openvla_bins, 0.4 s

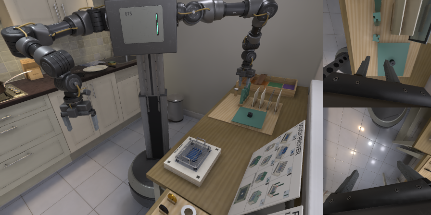R -345 88 752, 6 88 47, 100 -4 -5, 110. L 589 -160 1234, 6 88 47, 65 33 -68, 40. Base. Camera 1413, -6 -88 -47

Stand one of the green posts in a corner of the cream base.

128 128 128 128 128 128 255 149 125 161 127 113 121 93 128 128 128
